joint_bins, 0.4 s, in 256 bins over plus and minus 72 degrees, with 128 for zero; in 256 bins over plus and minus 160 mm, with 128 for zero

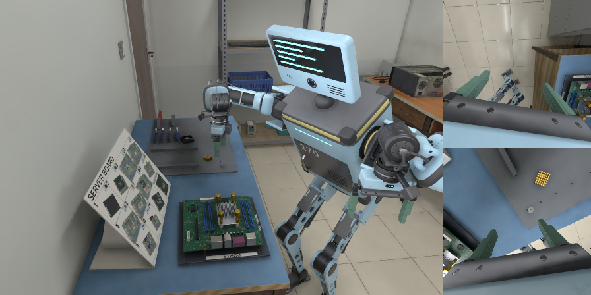R joints 130 67 -83 128 -78 99 112, 396 -288 123, 0 1 -100, -75 -66 -1, 86. L joints 151 75 -88 118 113 -113 93, 380 379 225, -1 0 -100, 71 -71 -1, 110. Torso joints 335. Base. Camera 1043 647 751, -50 -72 -48, -82 58 -1

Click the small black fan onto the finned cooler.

126 157 129 126 124 131 75 200 128 128 128 128 128 128 128 255 128 128 128 128
